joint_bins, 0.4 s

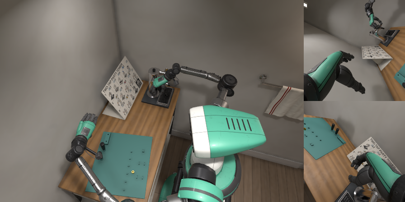R joints 92 107 -75 116 110 -62 -19, 400 -418 1044, 2 4 -100, 90 44 4, 26, tips 15 26 125, 24 68 126, 6 67 125, -10 40 66, -22 39 59. L joints 89 30 -57 66 122 -60 -76, 642 29 1162, 42 -50 -76, 14 86 -49, 96, tips 15 12 123, 21 -106 124, 4 -106 125, -13 -107 122, -28 -104 102. Torso joints 251. Base. Camera 169 502 2084, 18 -62 -76, -95 -30 2

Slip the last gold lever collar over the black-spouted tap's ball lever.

114 106 122 156 118 149 129 71 128 128 128 128 128 128 128 128 128 128 128 128 128 128 128 128 128 128 128 128 128 128 255 128 128 128 128 128 128 128 128 128 128 128 128 128 128 128 128 128 128 128
